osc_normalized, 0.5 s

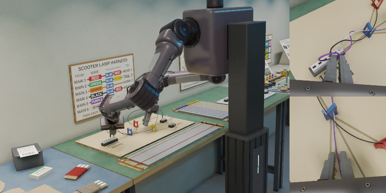R 479 70 838, 11 32 -94, 95 -32 0, 10. L 456 299 856, 58 -40 -71, -57 -82 0, 4. Base. Camera -939 1242 1442, 75 -62 -24, -65 -76 -5

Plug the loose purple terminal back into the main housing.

[0.003, -0.015, -0.035, -0.055, 0.022, 0.083, 0.82, 0.001, -0.003, 0.000, 0.000, 0.000, 0.000, 1.00, 0.000, 0.000, 0.000]
